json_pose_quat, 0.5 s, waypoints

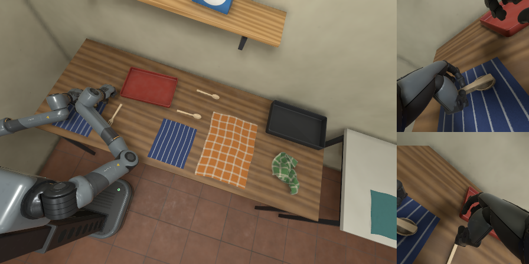R 624 -65 87, 1 0 -100, 100 -6 1, 17, tips 17 23 108, 26 69 109, 6 44 75, -13 40 66. L 580 95 24, 1 -1 -100, -99 -16 -1, 0, tips 17 -34 106, 25 -55 109, 6 -44 65, -13 -42 58. Base. Camera 168 -585 1146, 35 -2 -94, 24 -96 11
{"right": {"position": [0.624, -0.065, 0.087], "rotation": [0.002, 0.729, 0.685, 0.004], "gripper": 0.017, "thumb": [0.017, 0.023, 0.108], "index": [0.026, 0.069, 0.109], "middle": [0.006, 0.044, 0.075], "ring": [-0.013, 0.040, 0.066]}, "left": {"position": [0.580, 0.095, 0.024], "rotation": [0.002, 0.762, -0.647, 0.007], "gripper": 0.000, "thumb": [0.017, -0.034, 0.106], "index": [0.025, -0.055, 0.109], "middle": [0.006, -0.044, 0.065], "ring": [-0.013, -0.042, 0.058]}, "base": [0.000, 0.000, 0.000]}

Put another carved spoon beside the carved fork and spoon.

{"right": {"position": [0.624, -0.065, 0.086], "thumb": [0.017, 0.023, 0.107]}, "left": {"position": [0.579, 0.095, 0.020], "rotation": [0.003, 0.762, -0.647, 0.005], "gripper": 0.003, "thumb": [0.017, -0.031, 0.107], "index": [0.025, -0.058, 0.109]}, "base": [0.000, 0.000, -0.001]}
